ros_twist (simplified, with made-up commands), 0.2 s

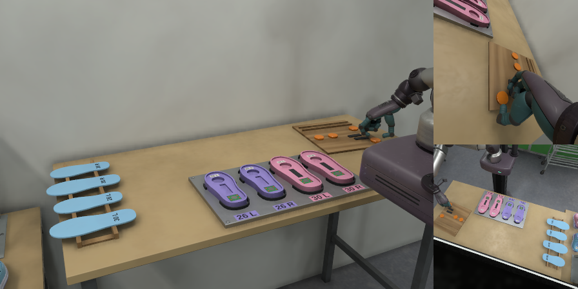R 523 -257 20, 0 0 -100, 57 82 0, 24, tips 16 20 107, 17 74 107, 6 44 74, -10 41 66, -21 39 60. Base. Camera -457 739 555, 85 -35 -40, -38 -92 -1

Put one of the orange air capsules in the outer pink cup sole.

twist: {linear: {x: -0.001, y: 0.000, z: -0.002}, angular: {x: 0.00, y: 0.00, z: 0.00}}
gripper: {position: 0.024}
thumb: {thumb_x: 0.000, thumb_y: 0.000, thumb_z: 0.000}
index: {index_x: 0.000, index_y: 0.000, index_z: 0.000}
middle: {middle_x: 0.000, middle_y: 0.000, middle_z: 0.000}
ring: {ring_x: 0.000, ring_y: 0.000, ring_z: 0.000}
little: {little_x: 0.000, little_y: 0.000, little_z: 0.000}
cmd_vel: {linear: {x: 0.000, y: 0.000}, angular: {z: 0.00}}
